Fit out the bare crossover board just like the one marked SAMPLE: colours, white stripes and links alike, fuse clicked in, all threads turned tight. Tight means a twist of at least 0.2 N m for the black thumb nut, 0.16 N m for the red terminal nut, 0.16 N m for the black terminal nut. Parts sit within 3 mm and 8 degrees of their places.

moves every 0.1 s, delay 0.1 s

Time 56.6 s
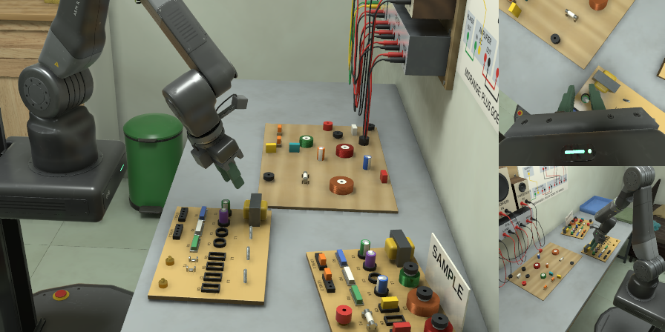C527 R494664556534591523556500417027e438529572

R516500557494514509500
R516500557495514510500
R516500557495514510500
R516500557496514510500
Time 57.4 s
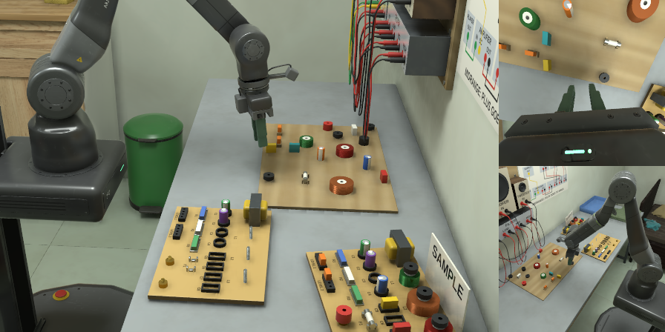C527 R509665605508600501519500402027e447533605

R512509546499510508500
R509516536500507505500
R505518521
R501516508501501501500
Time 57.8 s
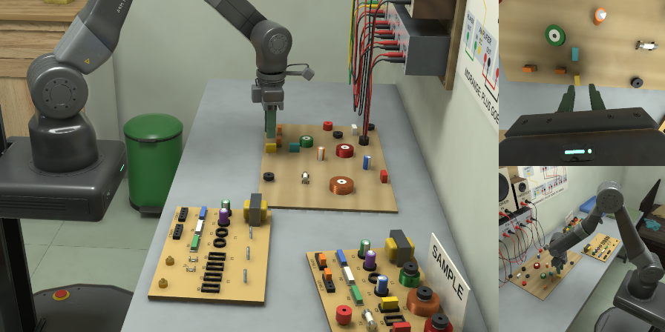C527 R513671621500600499509499400027e455540615

R500509501
R500503499
hold
hold
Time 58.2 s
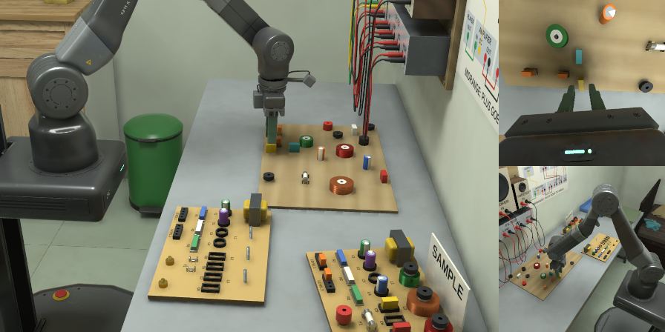C527 R513673621499600500509500400027e457542615

hold
hold
R499499499
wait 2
R499505499
R499510499
R499511500
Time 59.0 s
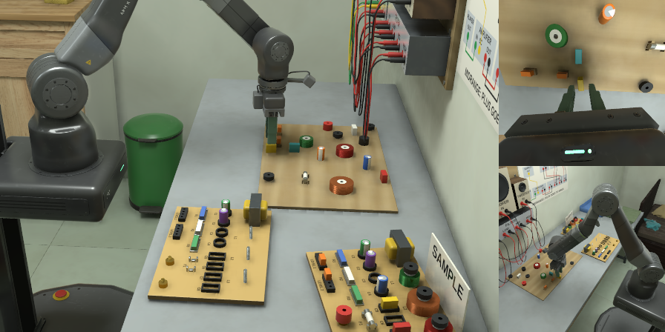C527 R513675621499600500509500400027e458543616

R500508500
R499507500
R499505499
R499503499
